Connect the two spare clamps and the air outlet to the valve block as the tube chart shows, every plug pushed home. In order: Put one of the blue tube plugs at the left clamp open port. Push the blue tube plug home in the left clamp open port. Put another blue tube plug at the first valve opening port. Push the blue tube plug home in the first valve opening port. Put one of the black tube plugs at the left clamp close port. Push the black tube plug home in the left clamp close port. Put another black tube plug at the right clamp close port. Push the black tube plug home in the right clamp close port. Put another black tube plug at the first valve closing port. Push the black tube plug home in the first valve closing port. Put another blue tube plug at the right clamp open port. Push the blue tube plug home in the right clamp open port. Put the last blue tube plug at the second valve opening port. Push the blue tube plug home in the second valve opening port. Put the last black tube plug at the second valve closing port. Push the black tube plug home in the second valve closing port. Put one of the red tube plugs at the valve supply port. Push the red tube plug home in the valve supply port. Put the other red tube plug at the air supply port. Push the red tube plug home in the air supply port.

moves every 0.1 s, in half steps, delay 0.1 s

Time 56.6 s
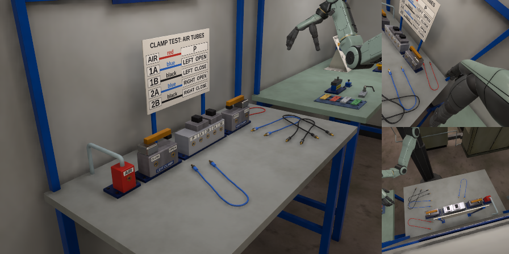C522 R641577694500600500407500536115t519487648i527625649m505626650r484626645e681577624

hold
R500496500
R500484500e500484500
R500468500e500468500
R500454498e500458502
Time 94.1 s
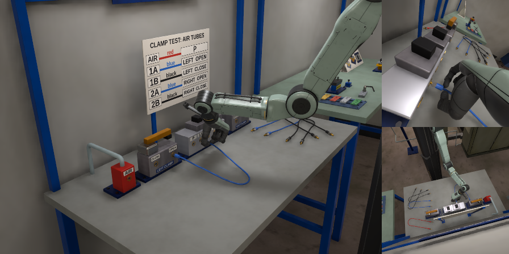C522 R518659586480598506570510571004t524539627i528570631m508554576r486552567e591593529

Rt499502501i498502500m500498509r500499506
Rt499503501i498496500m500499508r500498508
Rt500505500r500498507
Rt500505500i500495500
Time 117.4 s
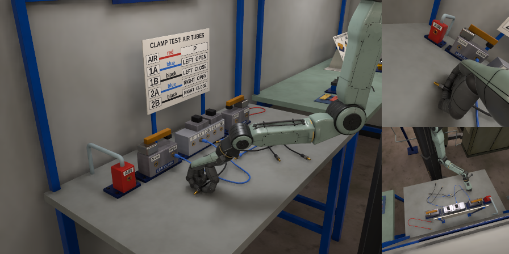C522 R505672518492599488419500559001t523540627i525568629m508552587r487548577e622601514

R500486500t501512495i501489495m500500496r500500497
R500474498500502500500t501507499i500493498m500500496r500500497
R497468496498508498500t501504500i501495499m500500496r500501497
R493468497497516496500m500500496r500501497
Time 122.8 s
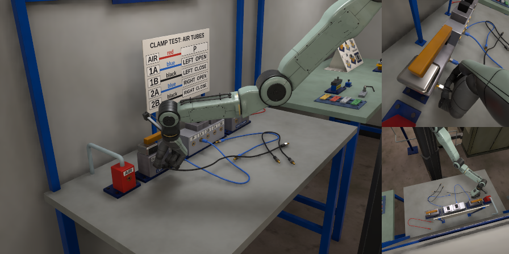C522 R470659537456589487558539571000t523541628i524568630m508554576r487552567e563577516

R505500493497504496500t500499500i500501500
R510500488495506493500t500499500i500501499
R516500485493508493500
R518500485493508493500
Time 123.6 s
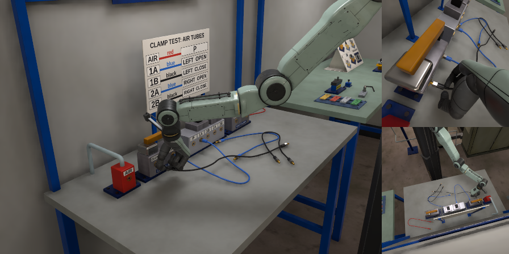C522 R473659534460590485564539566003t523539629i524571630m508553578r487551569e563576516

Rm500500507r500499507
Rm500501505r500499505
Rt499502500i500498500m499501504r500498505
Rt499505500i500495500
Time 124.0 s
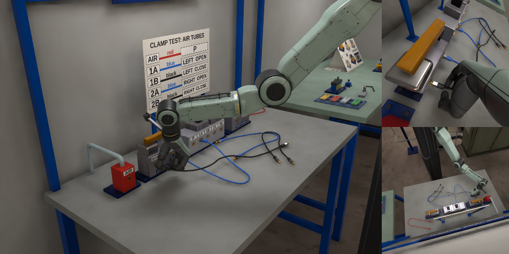C522 R473659534460591485564539566003t523540629i524572631m508552587r487550577e563576516

hold
Rt500504500i500495500m500500501
R498500500t500503500i500495500
Rt500503500i501494500
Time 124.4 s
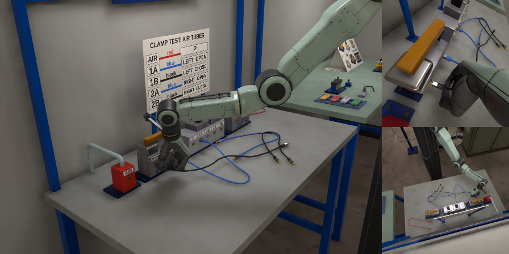C522 R473659534460591485564539566000t522545629i524568631m508552589r487548579e563576516

Rt500504500i500499499
Rt500501499i500497498
Rt501509495i502490494m500500498r500500499
Rt503516490i504482489m500499496r500500496
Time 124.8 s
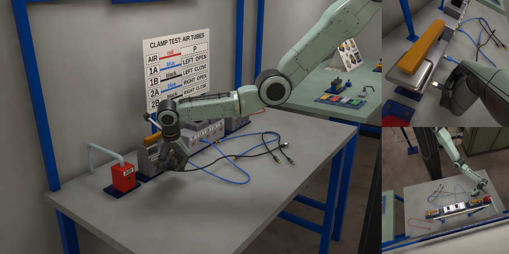C522 R473659534460590485564539566000t522546629i524568632m508552590r487548579e563576516

Rt504521486i505478485
Rt503521487m500500496r500500496
R496498503i505479487m500500496r500500497
R493498505t502519490i504481489m500500496r500500497
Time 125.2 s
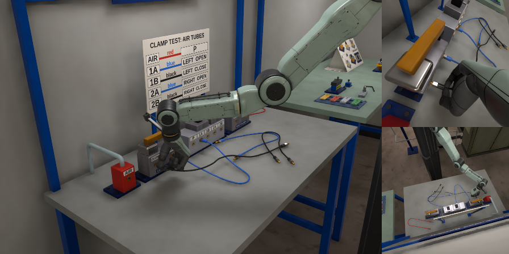C522 R473659534460591485565539566000t523547628i525566630m508552585r487548575e562576516

R489496508t502519489i504480488m500500496r500501497
R486496511t503520488i505479487m500500496r500501497
R482496513500500500500m500500496r500501497
R482496513r500501497
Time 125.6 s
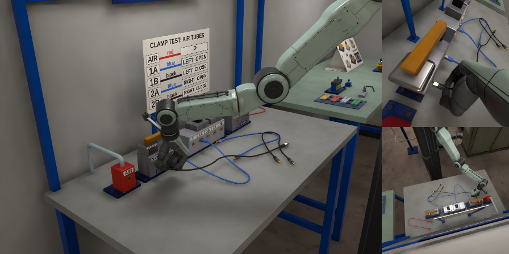C522 R472659534460591485565539566000t522547628i525566630m508552579r487549571e561575516

R480494515m500501498
R484496515r500501498
R488498512m500502498r500502499
R488498512
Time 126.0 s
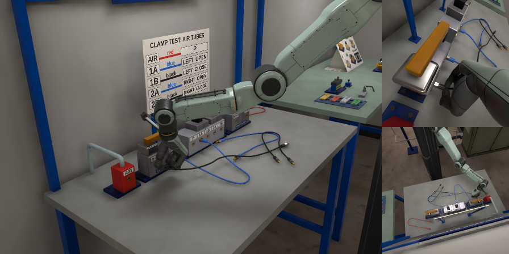C522 R471659535461591485565539566000t522547628i525566630m508553577r487550568e559573517

hold
hold
R493498507
R500496502
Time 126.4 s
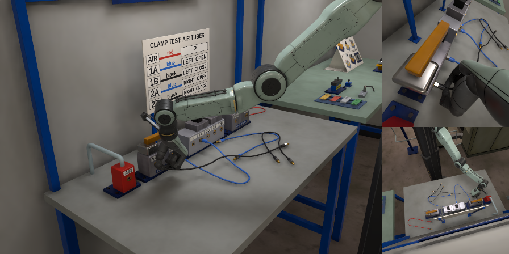C522 R471659535460591486565539566000t522547628i525566630m508554576r487552568e559572517

R504496499
R508498497
R508498497
Rt503519489i504481488
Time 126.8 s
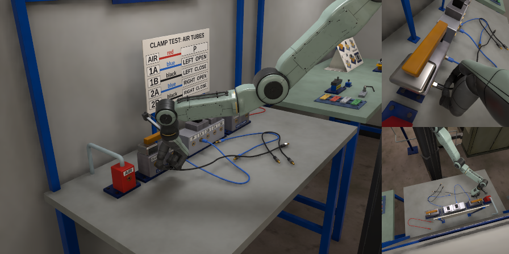C522 R472659535460591486565539566000t523547628i525565630m508554575r487552568e561575517

R504498497
Rt503520488i505480487
Ri504480487
R502500500t502513492i503487491m500499503r500499502
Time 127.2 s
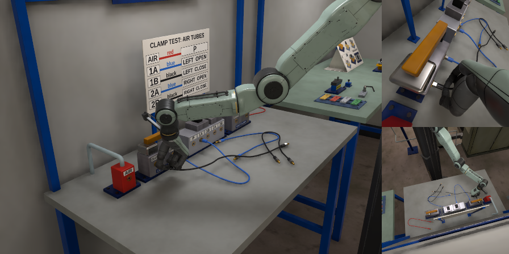C522 R472659535460591485565539565000t523547628i525565630m508554575r487552568e561575517

R500500502t500499498i500501497m500498509r500497507
R502498500t500489501i499511500m500499508r500499508
R504494497t500488502i499513501r500499507
R506482497t500489502i499512501m500500503r500499507
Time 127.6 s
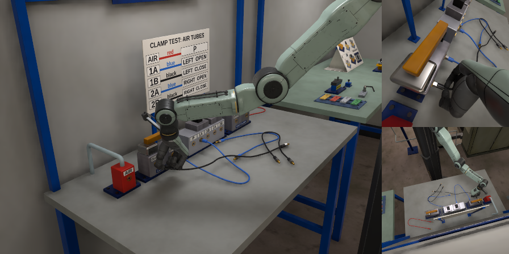C522 R472659535460591485565539566002t523541628i524572630m508552584r487550575e561574517

R508472497t499496500i499504500m500500506r500498504
R516466499500492500500t500499500i499500500r500499502
R527466504502482498500t500501500i500498500
R542472509503472495500
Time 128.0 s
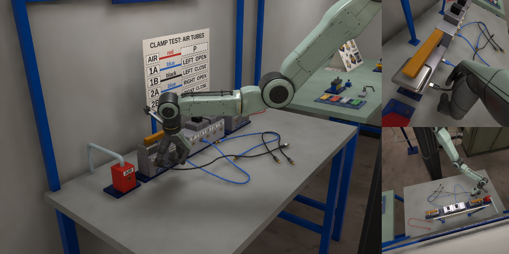C522 R475652534461591484562539568012t522534629i523579630m508552589r487548580e565578516

R553482515503466495500
R558492521506464497500
R560498522506462497500
R560502522506462497500
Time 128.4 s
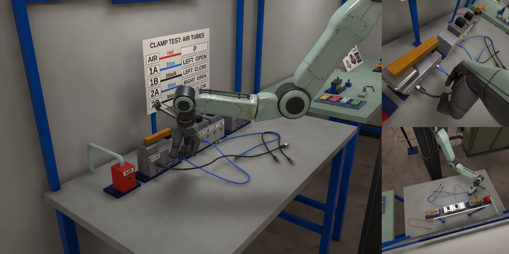C522 R487649537469592478543535583011t522535629i523578630m508553590r487548580e579588517

R560502520506462497500
R560502520506462497500
R560502522506464497500
R559502523506464499500
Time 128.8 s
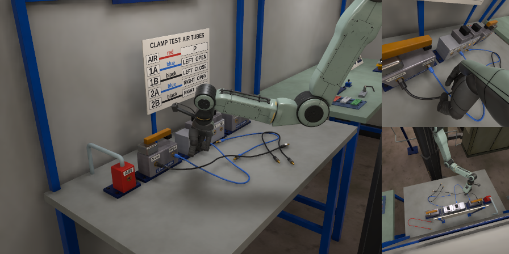C522 R500649542478594474518530594011t522535629i523578630m508553590r487548580e595595518

R559502523506464499500
R558504521506464499500
R558502521506462501500
R558502521506462501500
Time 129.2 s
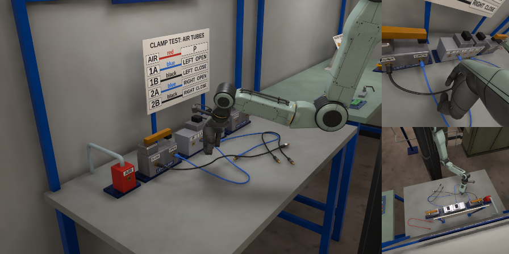C522 R514649547486595473490526596011t522535629i523578630m508553590r487548580e611600518

R558502521506464501500
R558502521506464501500
R558502519506464501500
R558500519504464501500
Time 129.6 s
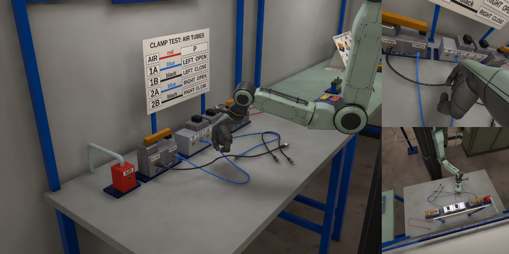C522 R527649552493596474463522590011t522535629i523578630m508553590r487548580e626602516

R558500521504464501500
R556502521505464503500
R556502521503462504500
R558502521502462502500
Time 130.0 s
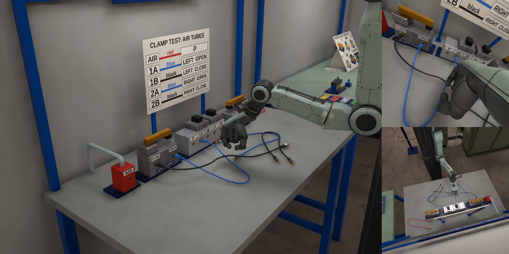C522 R540650556498597476438518577011t522535629i523578630m508553590r487548580e638601511

R558502521502464502500
R556502519503464504500
R556500519503462504500
R558502521505462503500
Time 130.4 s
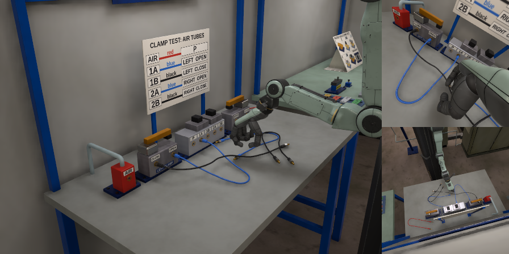C522 R553650561502597478419515556011t522535629i523578630m508553590r487548580e642600504

R558502521505464505500
R558502521503464506500
R560504520503462506500
R558510521503462506500
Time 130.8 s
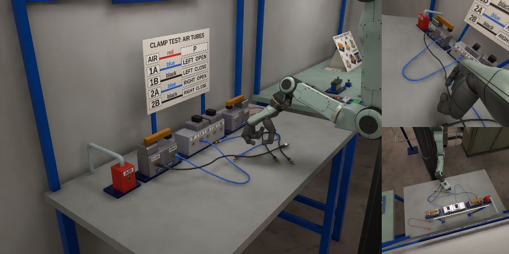C522 R566650566503598481405509531011t522535629i523578630m508553590r487548580e640600499

R556514521503462506500
R554518519503462504500
R554524517501464504500
R549532516501464504500
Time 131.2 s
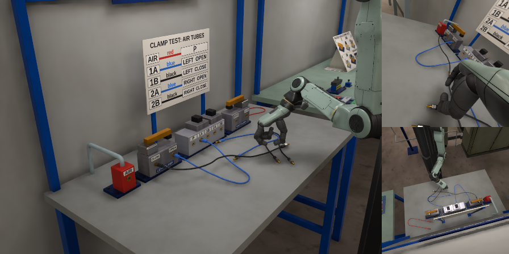C522 R579653570502599485400503503011t522535629i523578630m508553590r487548580e635601500

R541538515500464502500
R526538510500472500500
R513532506498482498500
R505516503500492498500
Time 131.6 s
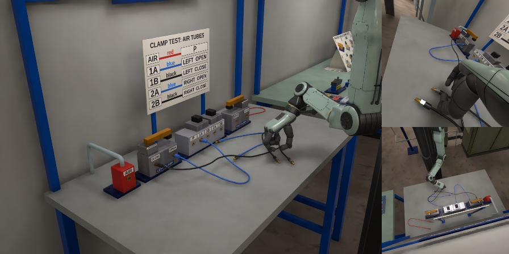C522 R586661573502599486402499480011t522535629i523578630m508553590r487548580e632601507

R502504500
hold
R500500500500500500500
R498502500
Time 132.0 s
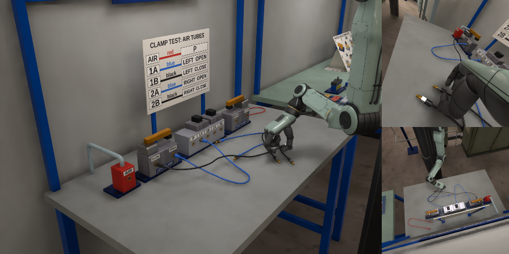C522 R587663573503599486402500478011t522535629i523578630m508553590r487548580e631602509

R492512501
R486524500500498500500
R486532500
R490532500
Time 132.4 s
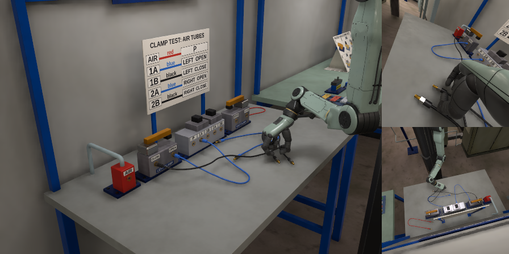C522 R585666573503599485403500477011t522535629i523578630m508553590r487548580e631602510

R496526499
R500520498
hold
hold
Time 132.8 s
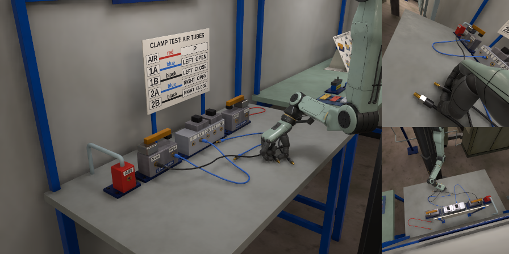C522 R584671573503599485403500477011t522535628i523578630m508553590r487548580e631602511

hold
hold
Rt500502500i500497500
Rt500503500i500495500
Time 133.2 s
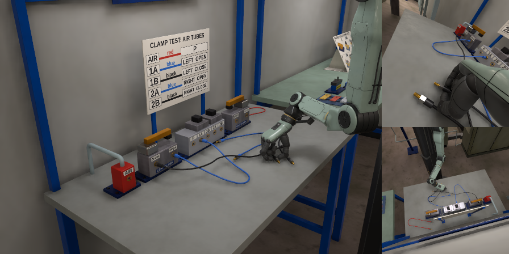C522 R584671573503599486403500477011t522535628i523578630m508553590r487548580e631602511

Rt500503500
Rt500503500i501495500
Rt500503500i501495500
Ri501495500
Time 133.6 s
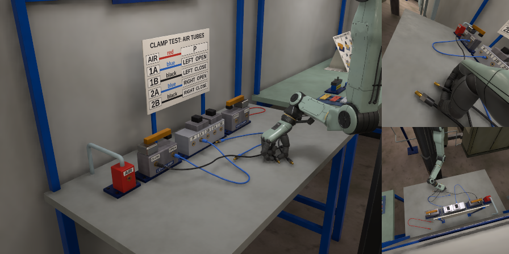C522 R584671573503599486403500477005t522538628i524572630m508553590r487548580e631602511

Rt500503500i500495500
Rt500501499i500497499
R500504500t501508496i502491495m500500497r500501497
Rt502515493i503486492m500499496r500500496
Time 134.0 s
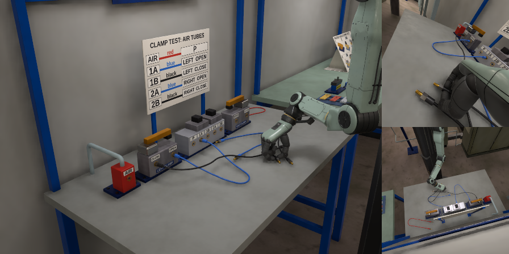C522 R584671573503599486403500477002t522539628i524568631m508553590r487548580e631602511

R500496500t502516493i503485492
R500482498m500500496r500500497
R502470502500504500500t502516493m500500496r500500497
R505464507500512500500m500500496r500500497
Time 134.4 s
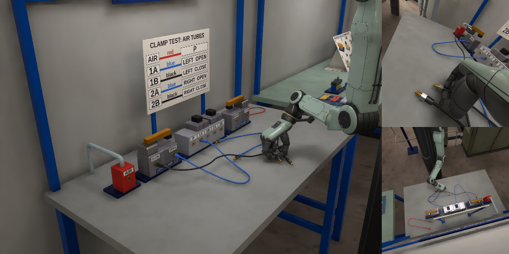C522 R584670573503599486403500477000t522540628i525567630m508552585r487548576e631602510

R509466517500520498500m500500496r500501497
R515470528500530498500m500500496r500501497
R520476535500536498500
R521482539500536498500m500501497r500501497
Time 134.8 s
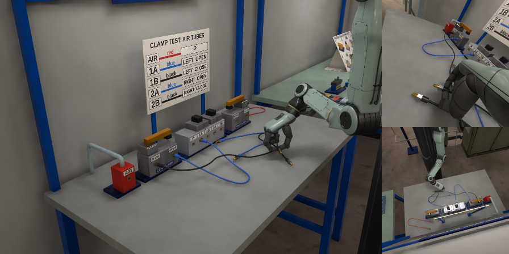C522 R587662578501599485400501496000t521541628i525567630m508552579r487550571e631602508

R521486541500536498500
R523490543500536498500
R523492543502536498500m500501499r500501498
R523492543502536498500
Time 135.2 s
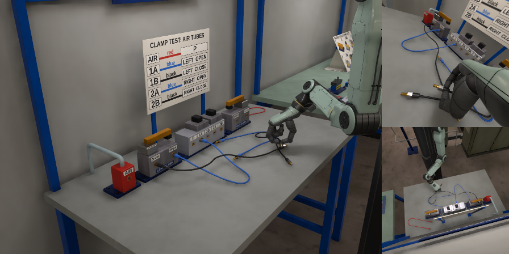C522 R591659587498599484403502524000t521541628i525567630m508553577r487550569e631601508

R523492543500536498500
R523494543500536498500
R523494543501536496500
R521492541501536496500
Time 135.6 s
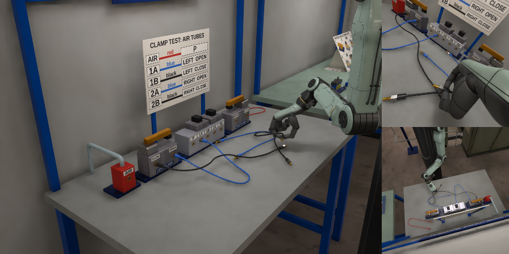C522 R596657595495599485412503547000t521541628i525567630m508554576r487551567e630602508

R521492541500536498500
R523492543500536498500
R523492543500536498500
R521492543500536498500
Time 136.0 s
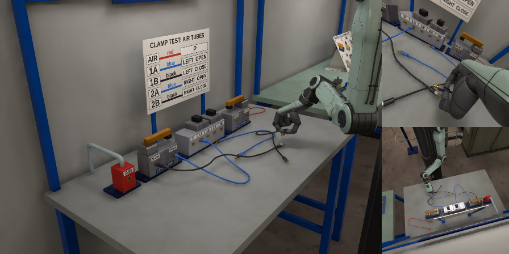C522 R602656606493599486431505572000t521541628i525567630m508554576r487551567e630602510

R521492541500538498500
R521492541500538498500
R519494541500536498500
R515494544500536498500
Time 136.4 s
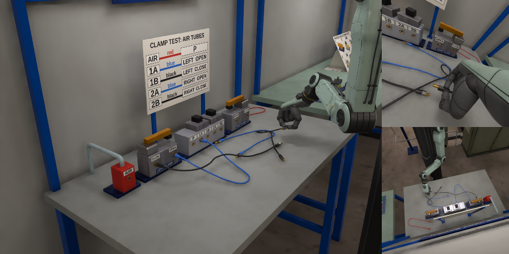C522 R606654615489599487455507589000t521541628i525567630m508554576r487551567e630602512

R510494547500536498500
R502496546500536498500
R495498545500536498500
R487500545500536498500
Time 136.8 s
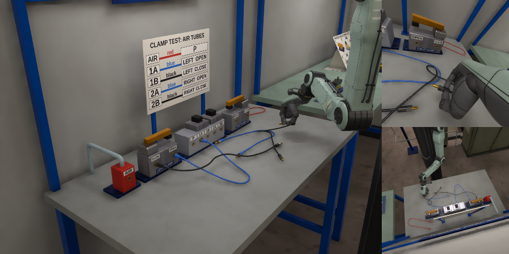C522 R608653626487599489481508598000t521541628i525567630m508554576r487551567e630602517

R481500542500536498500
R476502538500536498500
R472504537500536500500
R467504536498536500500
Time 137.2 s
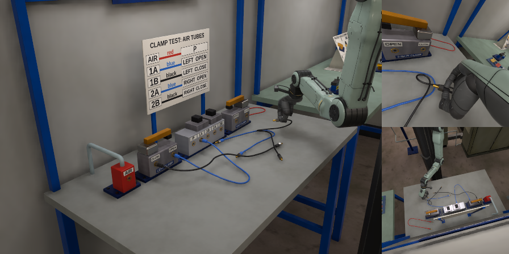C522 R603653635485599492509510599000t521541628i525567630m508554576r487551567e629601524

R467502536498536500500
R469504535500536500500
R469504534500534500500
R469504534500526500500
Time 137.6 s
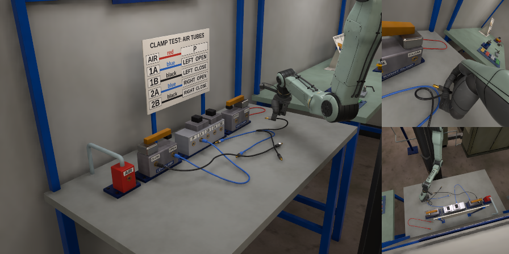C522 R596654643483598495536511593000t521541628i525567630m508554576r487551567e625600533

R467504536500516500500
R462504541
R464504540500502500500
R473504533
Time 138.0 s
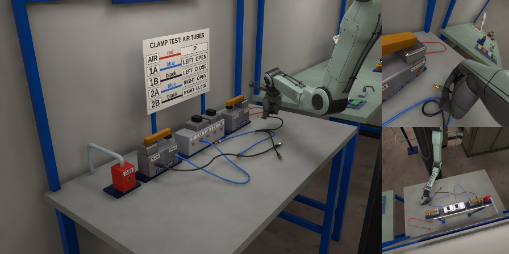C522 R588655652482598497546511588000t521541628i525567630m508554576r487551567e619597543

R483502519
R493500507
hold
hold
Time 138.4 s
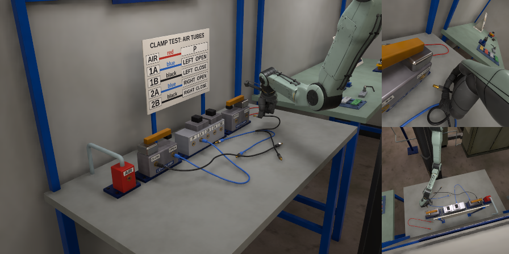C522 R585656656482598497546511588000t521541628i525567630m508554576r487551567e617595549

hold
hold
hold
hold
R494502499500510502500
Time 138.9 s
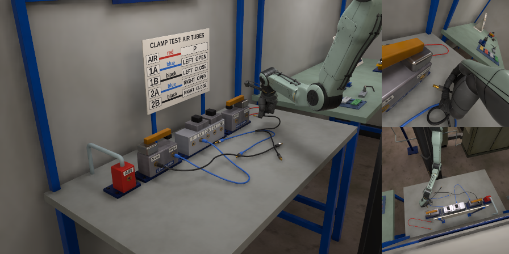C522 R585656656482598497546511588000t521541628i525567630m508554576r487551567e617595549

R488506498501520504500
R482510501503524506500
R482510501505528507500
R482508503505528507500
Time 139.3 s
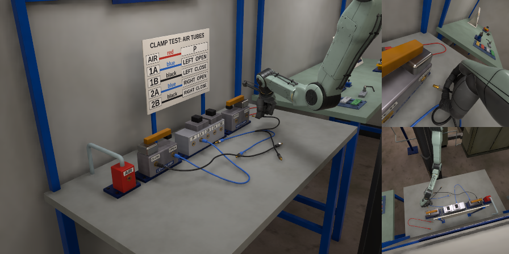C522 R583657656479598500556512582000t521541628i525567630m508554576r487551567e615594549

R483506505503526506500
R483502509503518504500
R484500511500508502500
R486500512500502500500
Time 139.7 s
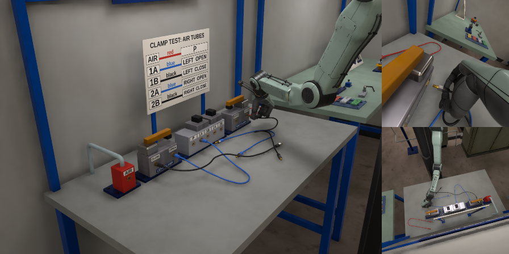C522 R579658657476597508570512570000t521541628i525567630m508554576r487551567e612593551

R488498512
R489500508
R489498508
R489500510
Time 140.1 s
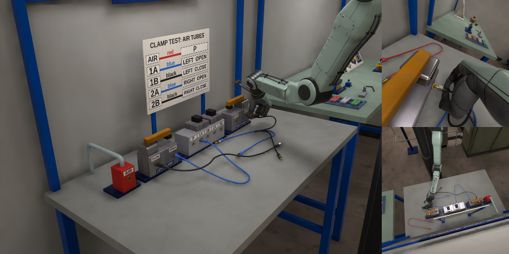C522 R576658660476597508571512570000t521541628i525567630m508554576r487551567e610591555

R489500508
R489498506
hold
R496500503
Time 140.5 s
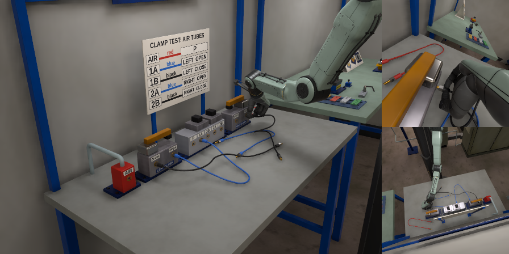C522 R574658661476597508571512570000t521541628i525567630m508554576r487551567e608590557

hold
Rt504512495i502489494
R498500500t501504498i500496498
R500502498t500499500i501500500
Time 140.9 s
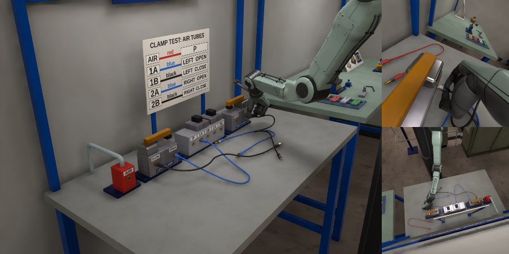C522 R574658661476597508571512570001t521541628i525567630m508554576r487551567e608590557

R507504493500498498500i500501500
R514504488497498494500
R518504485497498492500t500500499i500501500
R518502485499498494500t500499499i500501499
